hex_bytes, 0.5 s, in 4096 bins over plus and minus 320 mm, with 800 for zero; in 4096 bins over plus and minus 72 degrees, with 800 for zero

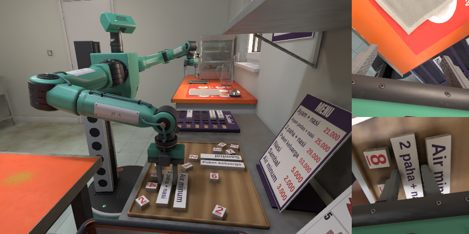R -34 395 539, 0 100 0, 99 0 -12, 37. L 109 170 1490, 0 100 0, 58 0 -81, 110. Base. Camera 424, -1 32 95, 100 2 0

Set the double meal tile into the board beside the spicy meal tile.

8038038087F77F9800FFE800800800800800800000800800800
